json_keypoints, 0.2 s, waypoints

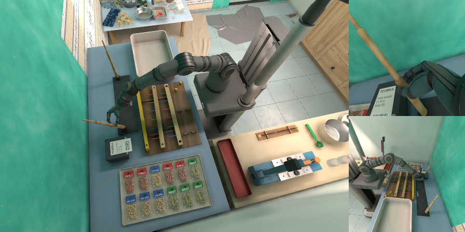R 701 147 145, 15 88 -45, 93 -28 -24, 15, tips 14 24 104, 19 51 106, 4 52 105. Base. Camera 492 569 1001, -13 -42 -90, -97 23 3
{"arm": {"points": [683.4, 41.4, 199.0, 685.3, 152.1, 149.7, 717.5, 142.4, 141.2], "thumb": [13.7, 24.1, 104.5], "index": [18.6, 51.0, 105.7], "middle": [4.0, 51.9, 105.3]}, "base": [0.0, 0.0, 0.000]}

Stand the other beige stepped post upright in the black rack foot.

{"arm": {"points": [685.0, 43.5, 193.7, 695.2, 151.8, 142.1, 713.9, 146.0, 137.5], "thumb": [15.9, 40.0, 99.5], "index": [17.6, 40.9, 101.8], "middle": [4.1, 46.1, 103.1]}, "base": [0.0, -0.1, 0.000]}
